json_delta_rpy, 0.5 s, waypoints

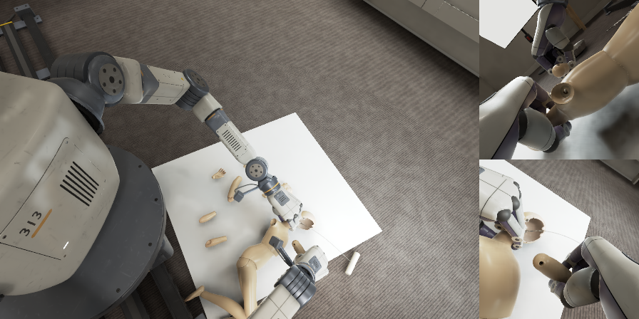R 598 99 61, -11 13 -99, 73 68 0, 0, tips 18 41 122, 17 51 123, 7 46 62, -10 43 55, -22 42 51. L 555 189 40, 42 -27 -87, -68 54 -50, 0, tips 20 -37 122, 17 -54 123, 6 -46 61, -10 -43 56, -22 -41 51. Base. Camera 428 -81 908, -9 47 -88, 97 24 3

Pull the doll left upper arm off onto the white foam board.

{"right": {"position": {"x": -0.1, "y": 0.0, "z": 1.0}, "rotation": {"roll": -0.1, "pitch": 0.5, "yaw": 0.0}, "thumb": {"thumb_x": 3.8, "thumb_y": 23.3, "thumb_z": -11.3}, "index": {"index_x": 4.5, "index_y": -20.2, "index_z": -10.1}, "middle": {"middle_x": 0.0, "middle_y": -0.2, "middle_z": 0.4}, "ring": {"ring_x": -0.1, "ring_y": 0.1, "ring_z": -0.1}, "little": {"little_x": 0.4, "little_y": 0.0, "little_z": 0.0}}, "left": {"position": {"x": -0.9, "y": 4.0, "z": -7.3}, "rotation": {"roll": 0.4, "pitch": 0.6, "yaw": 0.6}, "grip": 0.01, "thumb": {"thumb_x": 1.8, "thumb_y": -23.4, "thumb_z": -10.3}, "index": {"index_x": 2.8, "index_y": 15.8, "index_z": -6.8}, "middle": {"middle_x": 0.1, "middle_y": 0.5, "middle_z": 0.6}, "ring": {"ring_x": -0.1, "ring_y": -0.3, "ring_z": -0.2}, "little": {"little_x": 0.6, "little_y": 0.4, "little_z": 0.3}}}
